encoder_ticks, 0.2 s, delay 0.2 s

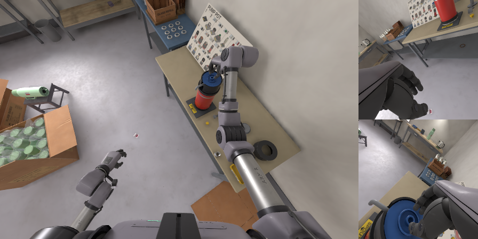R joints 49 -4 71 13 -86 -24, 697 -185 374, 0 0 -100, 87 49 0, 25, tips 15 27 124, 22 67 126, 5 67 125, -11 40 65, -27 38 58. L joints -53 35 131 7 -38 22, 230 340 173, 0 0 -100, -99 15 0, 26, tips 15 -26 124, 22 -67 125, 5 -68 125, -11 -40 66, -27 -38 60. Torso joints 558. Base. Camera 215 1 924, 35 1 -94, 2 -100 0
2605,2002,2851,2199,1070,1778,25,15,27,124,22,67,126,5,67,125,-11,40,65,-27,38,58,1442,2442,3540,2126,1614,2303,26,15,-26,124,22,-67,125,5,-68,125,-11,-40,66,-27,-38,60,558,0,0,2048

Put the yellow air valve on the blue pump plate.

2614,2002,2856,2199,1056,1782,25,15,28,124,22,68,126,5,67,125,-12,40,65,-27,38,59,1442,2442,3540,2126,1613,2303,26,15,-27,124,23,-67,125,5,-68,125,-11,-40,66,-27,-38,60,558,0,0,2048
